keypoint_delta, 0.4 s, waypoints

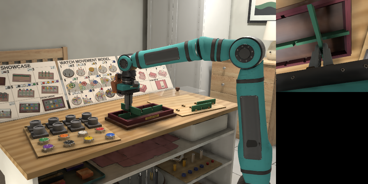R -46 409 1378, 0 100 0, -77 0 -64, 7. Base. Camera 485, 0 23 97, 100 -1 0

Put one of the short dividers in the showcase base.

R501513500494499496504499505 B500500500
